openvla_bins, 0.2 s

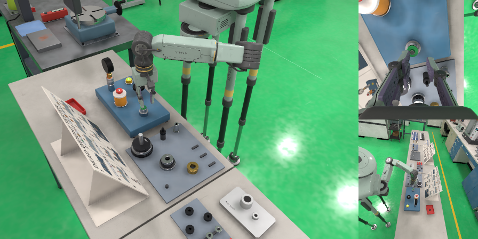R -127 -76 1202, -2 72 70, 93 -24 27, 31. Base. Camera 908, 2 -72 -70

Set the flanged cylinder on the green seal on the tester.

156 141 125 128 128 128 66 128 128 128
